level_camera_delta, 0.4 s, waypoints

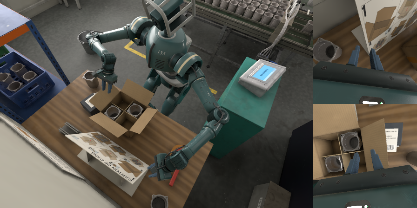R -268 860 622, -19 92 -33, -87 0 50, 32. L 13 893 155, -54 84 -8, -18 -2 98, 28. Base. Camera 1099, 4 85 52, 100 -4 0

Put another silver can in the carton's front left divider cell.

R449489604497498501500 L531528441501453496500 B500500500
